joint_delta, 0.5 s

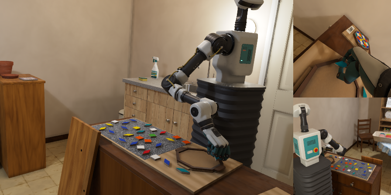R joints -17 42 106 46 -48 -10, 370 -382 44, 1 0 -100, 95 32 1, 10, tips 18 29 107, 18 64 108, 6 45 63, -10 43 56, -22 42 51. Torso joints 447. Base. Camera 1097 -1050 496, -90 39 -21, 39 92 7

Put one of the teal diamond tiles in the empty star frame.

R502479493491498486490t500505497i501493497m500500500r500501500l501499501 B500500500
